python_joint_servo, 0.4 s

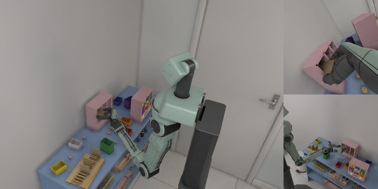R joints 32 4 99 -23 -30 100, 636 -359 164, 94 -9 -33, -8 -100 3, 47, tips 19 11 149, 19 101 150, 8 53 89, -14 48 79. Torso joints 666. Base. Camera -113 918 1375, 27 -77 -57, -92 -38 8
arm.servo_j([0.561, 0.069, 1.732, -0.405, -0.521, 1.747])
arm.gripper.move(0.047)
arm.move_thumb(0.019, 0.011, 0.149)
arm.move_index(0.019, 0.101, 0.150)
arm.move_middle(0.008, 0.053, 0.089)
arm.move_ring(-0.014, 0.048, 0.079)
torso.move(0.666)
base.move(0.000, 0.000, 0.000)

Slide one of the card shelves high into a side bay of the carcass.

arm.servo_j([0.583, 0.030, 1.778, -0.360, -0.519, 1.703])
arm.move_middle(0.008, 0.052, 0.089)
